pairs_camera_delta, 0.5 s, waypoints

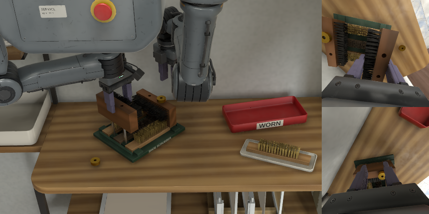R 29 -92 1596, 5 82 56, 69 38 -61, 43. L -127 -11 1497, 5 82 57, -72 42 -55, 55. Base. Camera 985, -5 -82 -57

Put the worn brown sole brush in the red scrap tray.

R: position x=-15 y=+8 z=-8 rotation rx=+0.1 ry=+0.2 rz=-0.3 | L: position x=-59 y=-5 z=-51 rotation rx=-0.1 ry=+0.1 rz=-0.2 grip=-10
